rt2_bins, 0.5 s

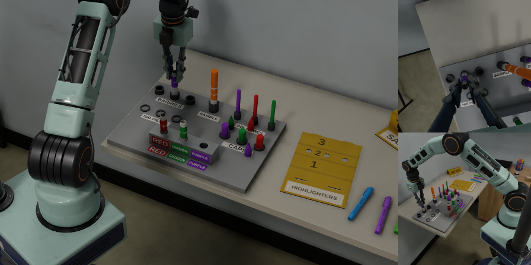R 575 251 108, 1 0 -100, 32 -95 0, 19. Base. Camera -453 -878 1270, 52 52 -67, 71 -70 0

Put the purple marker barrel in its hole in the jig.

0 128 128 135 128 128 128 240 128 128 128
